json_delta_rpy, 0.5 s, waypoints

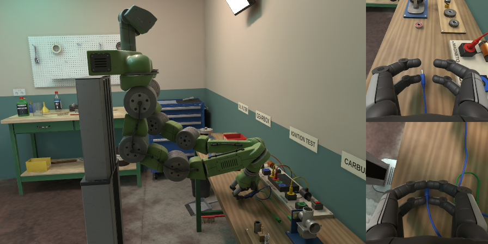R 480 -82 20, -10 50 -86, 98 20 0, 0, tips 18 -6 132, 18 7 132, -18 10 131, -18 -10 131. L 553 171 51, 1 77 -64, 100 -1 0, 21, tips 18 19 131, 18 -19 131, -18 -19 131, -18 19 131. Base. Camera 147 -1241 585, 8 98 -20, 100 -8 -3

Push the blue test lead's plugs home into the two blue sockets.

{"right": {"thumb": {"thumb_x": 0.0, "thumb_y": 25.1, "thumb_z": -23.1}, "index": {"index_x": 0.0, "index_y": -35.4, "index_z": -35.7}, "middle": {"middle_x": 0.0, "middle_y": -33.4, "middle_z": -31.4}, "ring": {"ring_x": 0.0, "ring_y": 34.3, "ring_z": -31.3}}, "left": {"position": {"x": -0.1, "y": 0.1, "z": 0.0}, "thumb": {"thumb_x": 0.0, "thumb_y": 0.8, "thumb_z": 0.8}, "index": {"index_x": 0.0, "index_y": -0.2, "index_z": 0.1}, "middle": {"middle_x": 0.0, "middle_y": -0.1, "middle_z": 0.3}, "ring": {"ring_x": 0.0, "ring_y": -0.2, "ring_z": 0.0}}}
